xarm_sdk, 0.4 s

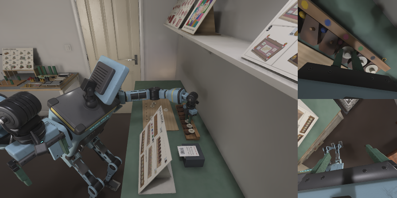R 376 -381 385, 0 0 -100, 0 -100 0, 110. L 632 475 55, -2 0 -100, 81 -59 -2, 26. Base. Camera 794 -489 793, -41 76 -51, 88 47 0
right.set_servo_cartesian([376.1, -380.6, 384.9, 179.9, 0.0, 0.0])
right.set_gripper_position(850)
left.set_servo_cartesian([631.8, 475.4, 54.8, -179.1, 0.5, 54.1])
left.set_gripper_position(204)
base.move(0.0, 0.0, 0.0)

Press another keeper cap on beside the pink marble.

right.set_servo_cartesian([375.8, -380.8, 385.0, 179.9, -0.1, 0.0])
left.set_servo_cartesian([623.9, 473.7, 84.2, -179.1, 0.4, 54.1])
base.move(-0.1, -0.1, 0.0)
